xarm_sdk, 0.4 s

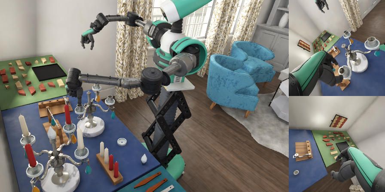R 498 -302 415, 2 5 -100, 83 -56 -1, 24, tips 15 20 124, 15 74 125, 6 44 74, -10 41 66, -22 40 59. L 578 175 297, -2 -4 -100, -7 100 -3, 23, tips 15 -20 124, 15 -74 126, 7 -43 74, -10 -40 66, -21 -39 59. Base. Camera 562 1089 891, -29 -80 -52, -95 29 9
right.set_servo_cartesian([498.1, -302.1, 415.0, -179.7, -3.0, 56.1])
right.set_gripper_position(213)
right.move_thumb(14.6, 19.7, 124.1)
right.move_index(15.3, 73.9, 125.4)
right.move_middle(6.4, 43.7, 73.7)
right.move_ring(-9.9, 40.6, 65.7)
right.move_little(-21.8, 39.5, 59.2)
left.set_servo_cartesian([577.9, 175.3, 296.6, -178.1, -1.3, -175.8])
left.set_gripper_position(206)
left.move_thumb(15.0, -20.1, 124.2)
left.move_index(14.7, -73.6, 125.6)
left.move_middle(6.6, -43.1, 74.3)
left.move_ring(-9.7, -40.4, 65.7)
left.move_little(-21.4, -39.2, 59.3)
base.move(0.0, 0.0, 0.0)

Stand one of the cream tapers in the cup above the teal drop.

right.set_servo_cartesian([497.7, -301.8, 415.2, -179.7, -3.0, 56.1])
right.set_gripper_position(211)
right.move_thumb(14.8, 19.8, 124.2)
right.move_index(15.3, 73.6, 125.4)
right.move_middle(6.4, 43.6, 73.2)
right.move_little(-20.9, 39.6, 58.6)
left.set_servo_cartesian([535.0, 233.7, 302.2, -176.7, -3.0, -174.3])
left.move_thumb(14.8, -20.2, 124.2)
left.move_index(14.7, -74.2, 125.5)
left.move_middle(6.6, -43.2, 74.5)
left.move_ring(-9.8, -40.5, 65.6)
left.move_little(-20.6, -38.9, 59.4)
base.move(0.1, 0.0, 0.0)
